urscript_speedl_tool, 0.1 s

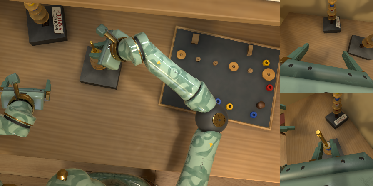R -143 933 319, -67 71 21, 30 0 95, 24. L -350 936 216, -17 73 66, 97 24 -1, 110. Base. Camera 1154, 0 98 19, 100 0 0

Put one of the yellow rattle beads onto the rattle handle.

speedl(in_tool([-0.033, 0.007, 0.038, 0.00, 0.00, 0.00]), a=5) # right
rq_move(214) # right
speedl(in_tool([0.000, 0.000, 0.000, 0.00, 0.00, 0.00]), a=5) # left
rq_move(0) # left
set_base([0.000, 0.000, 0.00])
